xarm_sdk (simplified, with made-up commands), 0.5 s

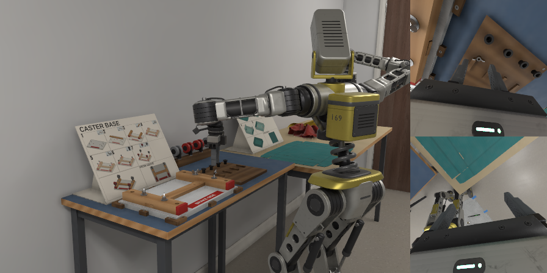R 292 -408 319, 0 0 -100, 0 -100 0, 110. L 376 308 71, 0 1 -100, 67 -74 0, 46. Base. Camera -991 1247 506, 82 -53 -19, -54 -84 0
right.set_servo_cartesian([291.6, -408.4, 318.6, -180.0, 0.0, 0.0])
right.set_gripper_position(850)
left.set_servo_cartesian([376.2, 308.5, 70.7, -179.8, -0.3, 42.4])
left.set_gripper_position(355)
base.move(0.0, 0.0, 0.0)

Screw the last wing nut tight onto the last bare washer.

left.set_servo_cartesian([375.9, 307.4, 38.0, -180.3, 0.1, 44.1])
